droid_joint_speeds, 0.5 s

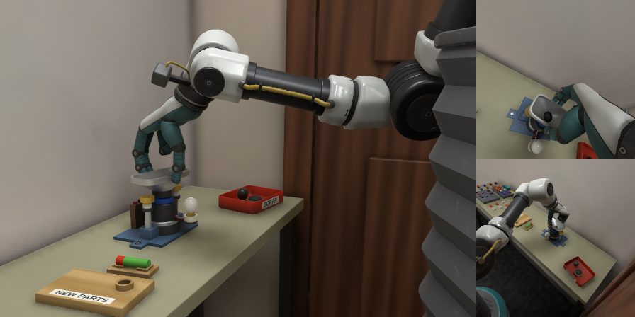R joints 7 22 95 0 -72 38, 473 -414 108, 0 0 -100, 82 -57 0, 48, tips 15 16 124, 24 78 125, 6 78 126, -10 43 56, -22 42 50. Torso joints 452. Base. Camera 349 397 284, -1 -98 -18, -100 1 0

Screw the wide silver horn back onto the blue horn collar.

[0.12, -0.18, -0.14, -0.43, -0.22, 0.49, 0.66, 0.000, 0.000, 0.000, 0.000, 0.000, 0.000, 0.000, 0.000, 0.000, 0.000, 0.000, 0.000, 0.000, 0.000, 0.000, 0.000, 0.000, 0.000, 0.000]
